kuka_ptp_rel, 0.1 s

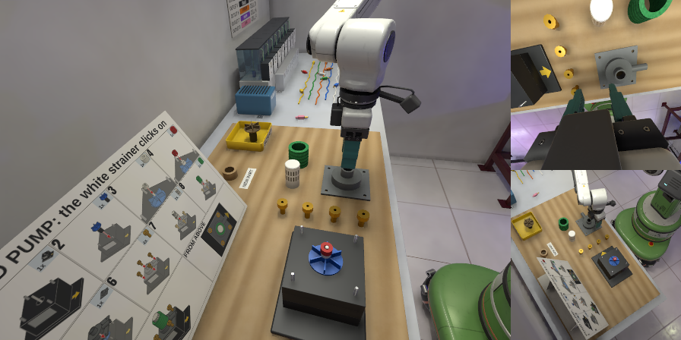R joints 66 94 -112 130 -101 71 -111, 620 -34 148, 0 0 -100, -7 -100 0, 48. Torso joints 452. Base. Camera 691 446 494, 23 -74 -63, -97 -21 -10

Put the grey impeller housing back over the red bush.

PTP_REL {A1 2.55, A2 -0.22, A3 -1.92, A4 -0.98, A5 -1.12, A6 -1.54, A7 -3.17}
